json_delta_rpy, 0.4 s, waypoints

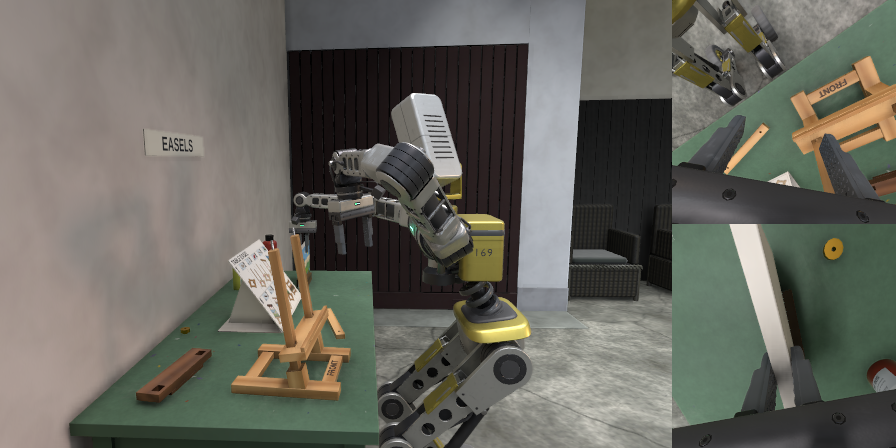R 505 -544 829, 0 1 -100, 100 1 0, 16. L 270 164 985, -10 -3 -99, 73 67 -9, 78. Base. Camera 240 1257 1198, 7 -99 -14, -100 -7 -1

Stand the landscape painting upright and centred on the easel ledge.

{"right": {"position": {"x": -0.7, "y": 10.0, "z": 50.0}, "rotation": {"roll": -0.7, "pitch": -0.1, "yaw": -0.4}, "grip": 0.00}, "left": {"position": {"x": -1.1, "y": -0.4, "z": 0.2}}, "base": {"forward": -0.1, "left": 0.0, "turn_left": 0.0}}
